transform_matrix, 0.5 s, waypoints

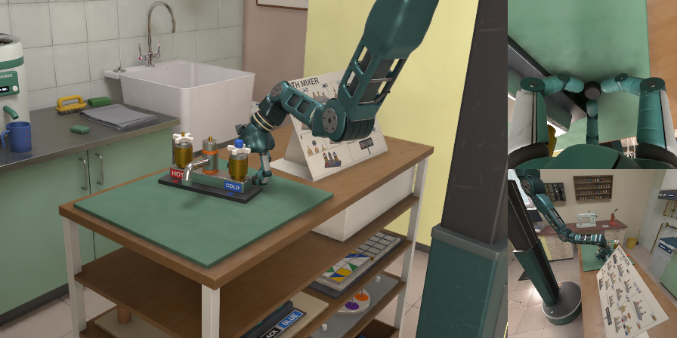R 528 -91 15, 0 0 -100, -73 -69 0, 30, tips 0 -23 136, 20 11 136, -20 12 136. Base. Camera -417 900 568, 65 -68 -35, -71 -70 4
matrix: 0.687 -0.727 0.000 0.528 -0.727 -0.687 0.002 -0.091 -0.002 -0.001 -1.000 0.015; gripper: 0.030; thumb: 0.000 -0.023 0.136; index: 0.020 0.011 0.136; middle: -0.020 0.012 0.136
base: 0.000 0.000 0.000

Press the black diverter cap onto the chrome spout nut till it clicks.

matrix: 0.687 -0.727 0.000 0.528 -0.727 -0.687 0.002 -0.091 -0.002 -0.001 -1.000 0.014; gripper: 0.019; thumb: 0.000 -0.018 0.135; index: 0.013 0.008 0.134; middle: -0.014 0.008 0.134
